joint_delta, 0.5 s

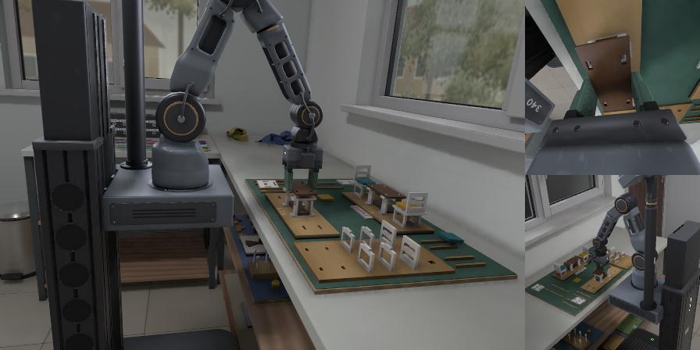R joints 1 15 136 0 29 -90, 373 -3 98, 0 0 -100, 100 0 0, 55. Torso joints 465. Base. Camera 49 -905 372, 23 94 -26, 97 -22 6

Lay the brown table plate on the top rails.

R502528501510473489490 B500500500
